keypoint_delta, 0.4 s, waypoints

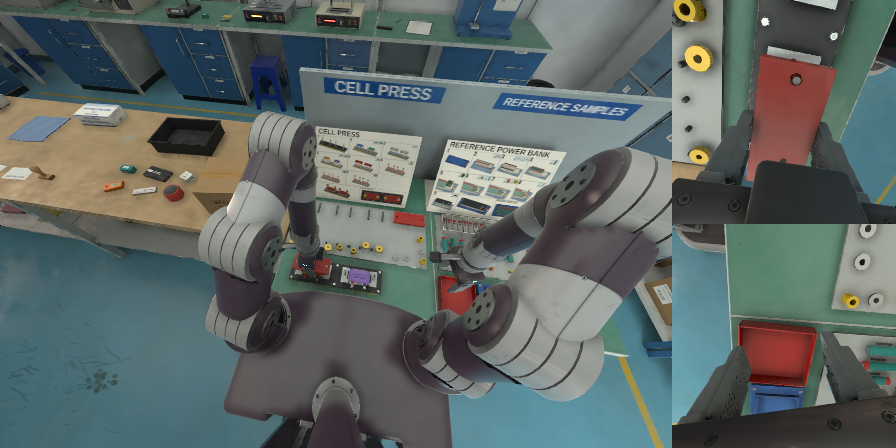R 337 653 218, 0 100 0, -10 0 100, 67. L -84 735 293, 0 100 0, -17 0 -99, 56. Base. Camera 1643, 0 85 53, 100 0 0

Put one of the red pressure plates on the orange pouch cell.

R500500500 L500510500501499505499499493 B500500500
